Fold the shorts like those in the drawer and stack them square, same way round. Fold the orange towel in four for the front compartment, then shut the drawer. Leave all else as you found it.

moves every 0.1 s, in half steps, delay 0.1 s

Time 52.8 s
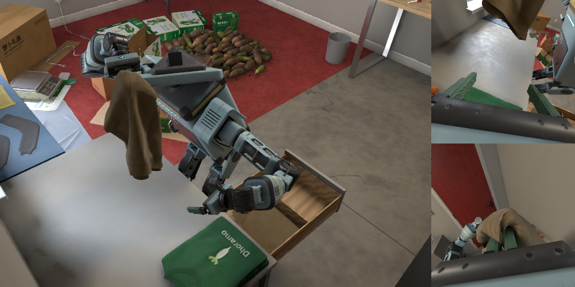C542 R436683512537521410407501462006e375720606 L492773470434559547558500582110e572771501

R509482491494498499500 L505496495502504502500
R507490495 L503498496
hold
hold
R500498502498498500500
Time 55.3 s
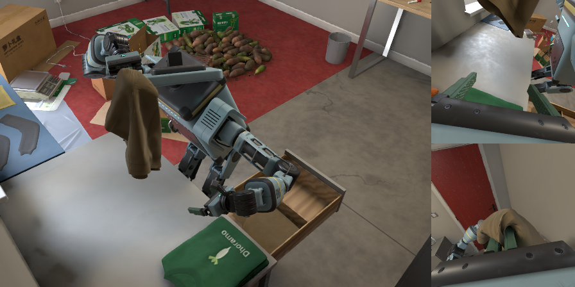C542 R438679511539517410408500460006e378719604 L493772469434557549560500580110e572771500

hold
hold
hold
hold
hold
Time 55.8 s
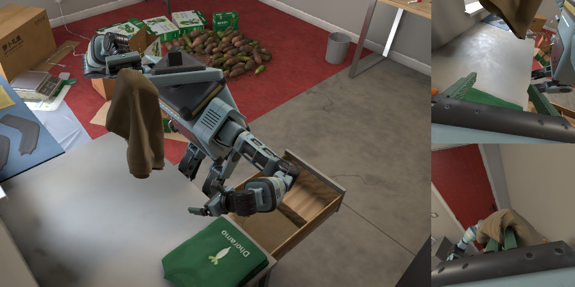C542 R438679511539517410408500460006e378719604 L493772469434557549560500580110e572770500

hold
hold
hold
hold
hold
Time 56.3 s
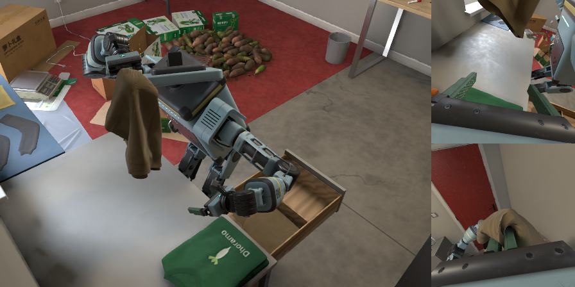C542 R438679511539517410408500460006e378719604 L493772469434557549560500580110e572770500

hold
hold
hold
hold
hold
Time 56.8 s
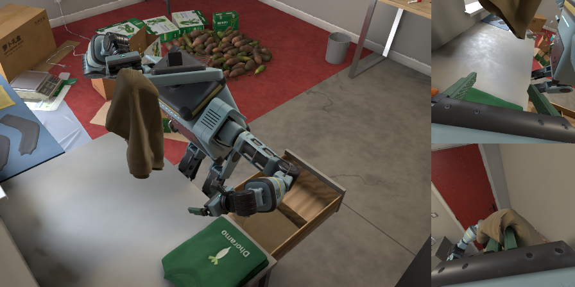C542 R438679511539517410408500460006e378719604 L493772469434557549560500580110e572770500

hold
hold
hold
hold
hold
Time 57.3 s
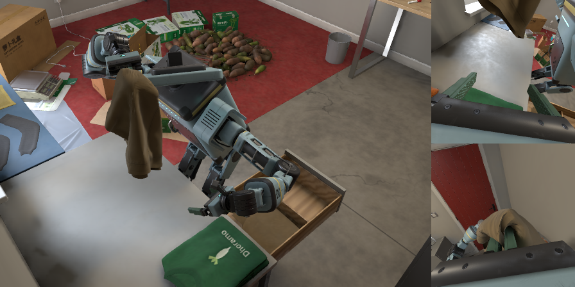C542 R438679511539517410408500460006e378719604 L493772469434557549560500580110e572771500

hold
hold
hold
hold
hold
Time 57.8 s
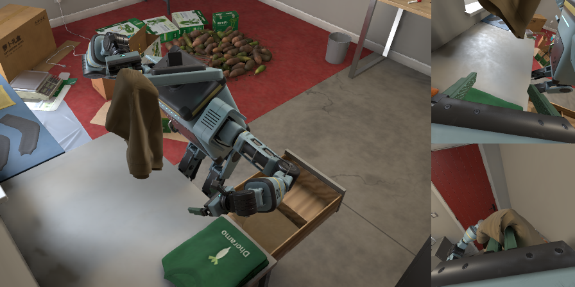C542 R438679511539517410408500460006e378719604 L493772469434557549560500580110e572771500

hold
hold
hold
hold
hold
